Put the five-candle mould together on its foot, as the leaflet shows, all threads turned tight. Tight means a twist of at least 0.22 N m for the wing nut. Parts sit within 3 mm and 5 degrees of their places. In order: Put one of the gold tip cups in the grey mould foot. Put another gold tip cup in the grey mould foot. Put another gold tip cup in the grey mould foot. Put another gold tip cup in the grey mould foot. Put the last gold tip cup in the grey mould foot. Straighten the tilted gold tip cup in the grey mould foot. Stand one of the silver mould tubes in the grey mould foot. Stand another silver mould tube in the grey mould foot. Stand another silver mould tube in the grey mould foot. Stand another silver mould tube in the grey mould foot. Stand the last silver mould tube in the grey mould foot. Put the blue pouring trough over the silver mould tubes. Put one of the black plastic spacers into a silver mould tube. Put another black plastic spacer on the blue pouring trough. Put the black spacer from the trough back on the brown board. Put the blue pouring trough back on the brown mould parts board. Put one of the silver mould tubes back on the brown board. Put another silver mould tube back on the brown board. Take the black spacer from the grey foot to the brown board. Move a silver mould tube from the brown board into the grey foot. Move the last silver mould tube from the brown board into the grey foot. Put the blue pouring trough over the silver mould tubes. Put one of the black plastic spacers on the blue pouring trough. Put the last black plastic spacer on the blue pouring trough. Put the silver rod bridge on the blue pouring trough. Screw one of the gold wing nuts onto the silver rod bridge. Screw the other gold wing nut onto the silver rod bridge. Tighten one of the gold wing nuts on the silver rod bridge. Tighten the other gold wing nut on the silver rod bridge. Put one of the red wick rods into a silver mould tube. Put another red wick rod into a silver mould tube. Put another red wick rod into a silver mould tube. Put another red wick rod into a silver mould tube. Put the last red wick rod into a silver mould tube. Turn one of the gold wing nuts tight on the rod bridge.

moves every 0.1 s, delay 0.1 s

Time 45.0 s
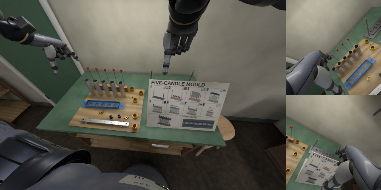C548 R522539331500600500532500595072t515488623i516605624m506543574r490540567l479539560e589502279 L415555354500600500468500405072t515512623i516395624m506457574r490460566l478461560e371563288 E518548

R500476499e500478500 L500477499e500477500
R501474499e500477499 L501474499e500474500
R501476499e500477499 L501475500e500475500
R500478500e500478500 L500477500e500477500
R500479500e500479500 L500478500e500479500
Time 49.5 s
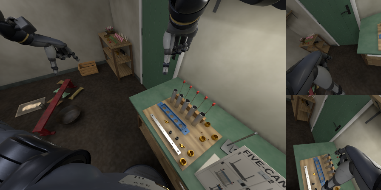C548 R522539331500600500532500595072t515488623i516605624m506543574r490540566l479539560e589502279 L415555354500600500468500405072t515512623i516395624m506457574r490460566l478461560e371563288 E518548

hold
hold
E491500
E467500
E434499
E401499
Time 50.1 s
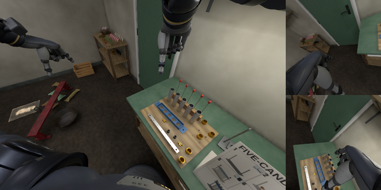C548 R515539332500600500525500597072t515488623i516605624m506543574r490540566l479539560e586502285 L407555348500600500475500403072t515512623i516395624m506457574r490460566l478461560e368563279 E514548

E377498
E366498
E370498
E389499
E421499
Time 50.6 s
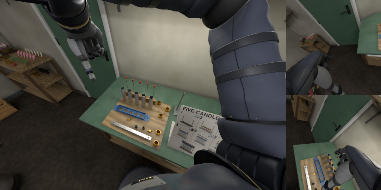C547 R454539322500600500462500593072t515488623i516605624m506543574r490540566l479539560e539502327 L358555270500600500538500407072t515512623i516395624m506457574r490460566l478461560e368563191 E477547

hold
hold
hold
hold
hold
hold
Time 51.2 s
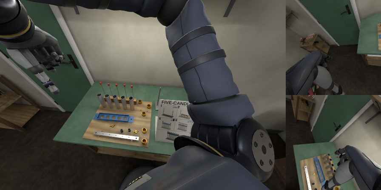C547 R437539311500600500444500583072t515488623i516605624m506543574r490540566l479539560e519502333 L354555239500600500556500417072t515512623i516395624m506457574r490460566l478461560e381563165 E465547

hold
R506510504500502498500t500507501i500493501
R512522508501505496500t500512501i500489501
R518534513501509494500t500513501i500488501
R523541517502511493500t500513500i500486500
R526544519502512492500t500513500i500486500
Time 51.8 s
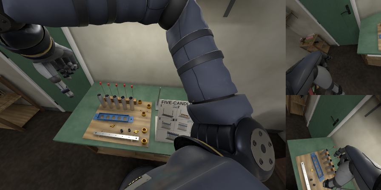C547 R443550315507600501452503588053t515500624i516593625m506543574r490540566l479539560e520504336 L354555239500600500556500417072t515512623i516395624m506457574r490460566l478461560e381563165 E465547

R526544519502512492500t500513500i500487500e506509508
R526543520502512492500t500513500i500489500e507501503
R527543521502511491500t500508500r500500499l500500499e506502503
R527542521502512491500t499500500i500498500r500501500l501500500e503509507
R527542522502512491500t500502500i500499500e501516510
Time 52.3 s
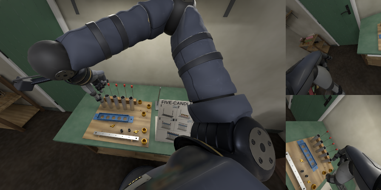C547 R458573325522598501472505596027t515517624i516575625m506543574r490540566l478539559e523509340 L354555239500600500556500417072t515512623i516395624m506457574r490460566l478461560e381563165 E465547

R526543523502512492500t500506499i500492499m500500499r500500499e501518510
R527543524502512492500t501518497i501481496m500500497r500500497l500500498
R527542524502512492500t500503500i499498500m500500501r500499500l499500500
R527541524502512491500t500496501i499507501r500500501l500500501
R527541524502512491500m500500502
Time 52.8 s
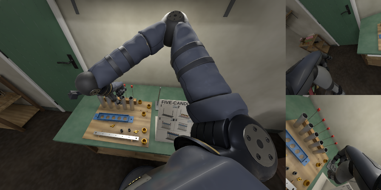C547 R473596337537593497496505600013t515526623i516566624m506543573r490540565l478539559e524519345 L354555239500600500556500417072t515512623i516395624m506457574r490460566l478461560e381563165 E465547

R527541525502511492500
R527541526502511492500t500498500e501522507
R528541526502511492500e500521506
R528540526502507495500e511526509
R528540526e520528510
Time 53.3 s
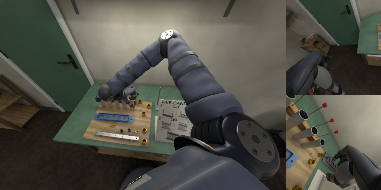C547 R488618351549587491517501599024t515519624i515574625m506543574r490540566l479539560e525531350 L354555239500600500556500417072t515512623i516395624m506457574r490460566l478461560e381563165 E465547

R529539526e522525508
R528539527
R527539527e527529506
R527539527e529536505
R526540528e529539501
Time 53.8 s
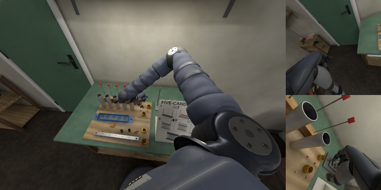C547 R503640365550586491517500598025t515519624i515575625m506543574r490540566l479539560e537547354 L354556239500600500556500417072t515512623i516395624m506457574r490460566l478461560e381564165 E465547

R524540528e527540498
R519536523
R513534516
R505530508
R500526502
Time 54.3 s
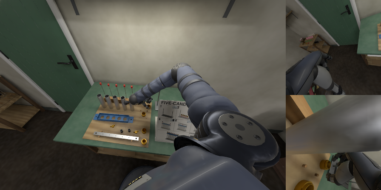C547 R513660377550586491517500598025t515519624i515575625m506543574r490540566l479539560e546564353 L354556239500600500556500417072t515512623i516395624m506457574r490460566l478461560e380564165 E465547

R499515500e499514498
R500505500e503507499
Re502502500
hold
Rt500505500i500496500
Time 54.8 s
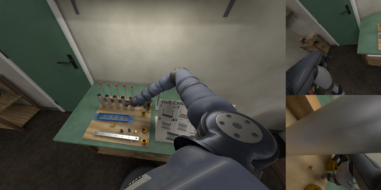C547 R513664377550586491517500599025t515519624i515575625m506543574r490540566l479539560e545568352 L354555239500600500556500417072t515512623i516395624m506457574r490460566l478461560e380563165 E465547

R499498502
R499498503t500505500i500496500
Rt500504500i500496500
R500499501t500499500i500496500
Ri500496500
Rt500504499
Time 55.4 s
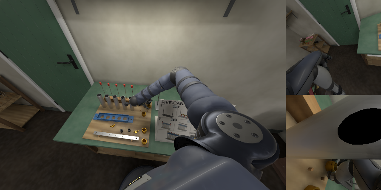C547 R513664378549587491517500599018t515524625i515570625m506543574r490540566l479539560e546568352 L354555239500600500556500417072t515512623i516395624m506457574r490460566l478461560e381563165 E465547

Rt501512498i501491498m500500498r500500498l500500498
Rt501518496i502486496m500500497r500500497l501500497
Rt501517496i502484495m500500497
R500498500t501518496i502483495m500500497r500500497l501501497
R500488500m500500497r500500497
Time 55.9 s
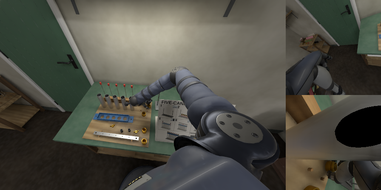C547 R513664378549587491517500599015t515525624i516568625m506543571r490540564l479539557e546568352 L354555239500600500556500417072t515512623i516395624m506457574r490460566l478461560e381563165 E465547

R499474500t501518495m500500497l500500498
R499460499m500500497r500500497l500500498e512477503
R499451497e513470503
R499447497m500500497r500501497l500501498
R499447496
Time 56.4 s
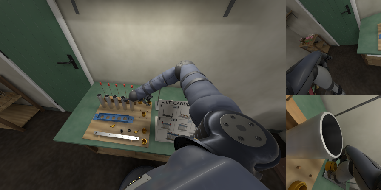C547 R512648377549587492517500599015t515525624i515568625m506543567r490540560l479540554e550559353 L354555239500600500556500417072t515512623i516395624m506457574r490460566l478461560e381563165 E465547

R501447495
R504447494m500501498r500501498l500501498e517474497
R509451493e519475496
R514456493e521479494
R521466494m500501499r499501499
